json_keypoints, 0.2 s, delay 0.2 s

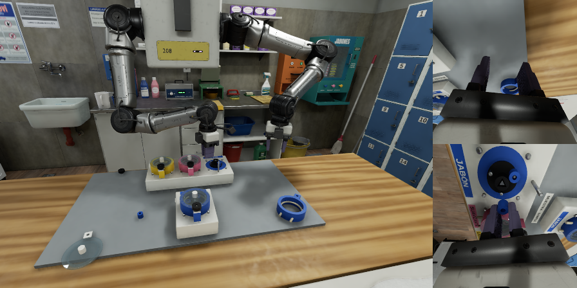R 283 71 126, 0 0 -100, 96 28 0, 15. L 315 348 150, 0 0 -100, 42 91 0, 50. Base. Camera 1000 -37 504, -89 18 -42, 19 98 2
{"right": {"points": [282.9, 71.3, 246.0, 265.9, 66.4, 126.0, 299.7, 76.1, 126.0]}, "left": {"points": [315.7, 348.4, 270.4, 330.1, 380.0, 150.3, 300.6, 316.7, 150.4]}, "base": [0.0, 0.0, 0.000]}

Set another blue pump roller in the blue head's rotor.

{"right": {"points": [279.2, 74.2, 232.7, 269.7, 71.4, 112.7, 289.0, 76.7, 112.7]}, "left": {"points": [315.9, 348.1, 270.2, 330.3, 379.6, 150.1, 300.8, 316.3, 150.3]}, "base": [0.0, 0.1, 0.000]}
